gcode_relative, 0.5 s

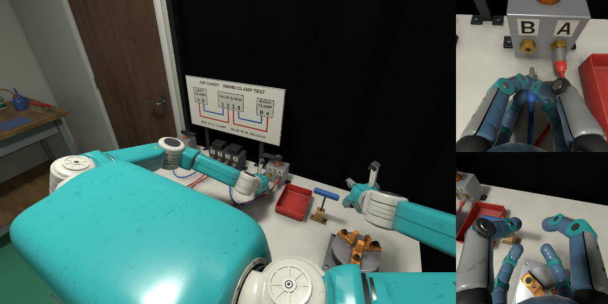R 502 -328 216, 80 22 -55, -20 -77 -60, 37, tips 0 -25 123, 25 0 123, 0 25 123, -25 0 124. L 594 1 45, 80 -1 -60, 43 -68 59, 4, tips 0 2 120, 6 0 122, 0 -15 121, -15 0 122. Base. Camera -127 -284 719, 70 45 -55, 52 -85 -4

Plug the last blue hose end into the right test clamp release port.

T1 G91 G1 X0.0 Y0.0 Z0.0 A0.0 B0.0 C0.0 S37.1
T2 G91 G1 X8.7 Y2.8 Z5.5 A0.3 B-0.6 C0.0 S0.0
T2 M100 (thumb) 0.0 1.5 1.5
T2 M100 (index) 1.0 0.0 2.5
T2 M100 (middle) 0.0 -1.5 2.5
T2 M100 (ring) -1.0 0.0 2.5
